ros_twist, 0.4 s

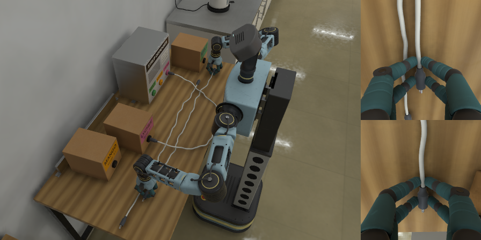R 305 -441 869, 0 -4 -100, 100 -2 0, 3, tips 19 -6 131, 19 12 131, -19 17 130, -19 -10 130. L 328 491 874, 0 4 -100, -100 3 0, 3, tips 19 6 132, 19 -12 132, -19 -15 130, -19 13 130. Base. Camera -49 1010 2118, 24 -60 -76, -93 -38 0

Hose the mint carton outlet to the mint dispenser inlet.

right_twist: {linear: {x: -0.008, y: -0.010, z: 0.082}, angular: {x: 0.01, y: 0.00, z: 0.40}}
right_gripper: {position: 0.000}
right_thumb: {thumb_x: 0.000, thumb_y: 0.000, thumb_z: 0.000}
right_index: {index_x: 0.000, index_y: 0.000, index_z: 0.000}
right_middle: {middle_x: 0.000, middle_y: 0.000, middle_z: 0.000}
right_ring: {ring_x: 0.000, ring_y: 0.000, ring_z: 0.000}
left_twist: {linear: {x: 0.036, y: -0.185, z: 0.096}, angular: {x: 0.01, y: -0.02, z: -0.65}}
left_gripper: {position: 0.000}
left_thumb: {thumb_x: 0.000, thumb_y: 0.000, thumb_z: 0.000}
left_index: {index_x: 0.000, index_y: 0.000, index_z: 0.000}
left_middle: {middle_x: 0.000, middle_y: 0.000, middle_z: 0.000}
left_ring: {ring_x: 0.000, ring_y: 0.000, ring_z: 0.000}
cmd_vel: {linear: {x: 0.000, y: 0.000}, angular: {z: 0.000}}
